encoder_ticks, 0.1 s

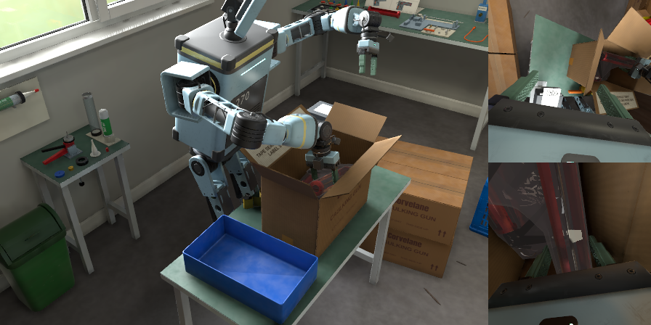R joints 104 25 -112 99 -105 70 -12, 485 -117 242, 22 -6 -97, 97 1 22, 66. L joints 101 81 -74 105 -68 83 23, 423 393 462, 22 -42 -88, -10 -91 41, 110. Torso joints 505. Base. Camera 1006 -1400 1293, -46 68 -57, 84 54 -3
3226,2338,779,3179,852,2846,1917,66,3198,2970,1211,3238,1269,2996,2310,110,505,0,0,2048

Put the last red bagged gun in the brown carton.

3194,2316,741,3169,777,2856,1986,57,3198,2970,1211,3239,1270,2996,2311,110,505,0,0,2048
